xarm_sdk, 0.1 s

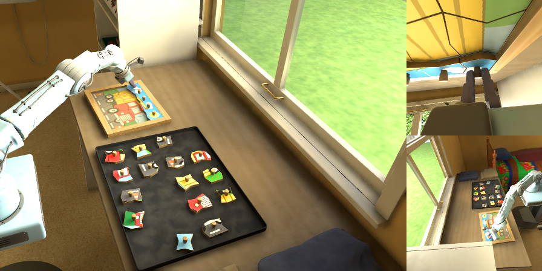R 642 562 804, 50 17 -85, -31 95 0, 13. Base. Camera 254 -912 1689, 37 70 -61, 91 -41 7
arm.set_servo_cartesian([642.0, 561.8, 804.1, 180.0, 31.8, -161.8])
arm.set_gripper_position(151)
base.move(0.0, 0.0, 0.0)

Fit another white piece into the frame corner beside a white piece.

arm.set_servo_cartesian([642.6, 562.7, 802.6, 180.0, 31.9, -161.8])
arm.set_gripper_position(111)
base.move(-0.1, 0.0, 0.0)
